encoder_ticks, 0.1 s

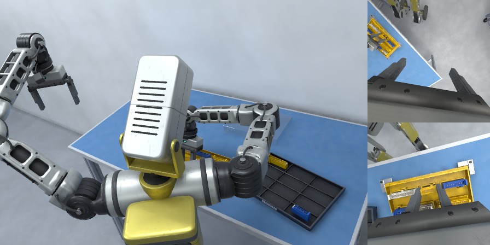R joints 87 28 -93 97 -74 81 -76, 384 -39 55, -27 20 -94, 60 80 0, 38. L joints 169 43 -139 79 -44 115 -157, 347 328 440, 0 0 -100, 0 100 0, 110. Torso joints 386. Base. Camera -566 -153 927, 82 8 -57, -2 -99 -17
3032,2364,994,3154,1201,2969,1188,38,3973,2532,471,2948,1552,3362,261,110,386,0,0,2048

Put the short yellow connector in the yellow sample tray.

3028,2365,992,3155,1196,2963,1192,0,3973,2532,471,2948,1552,3362,261,110,386,0,0,2048
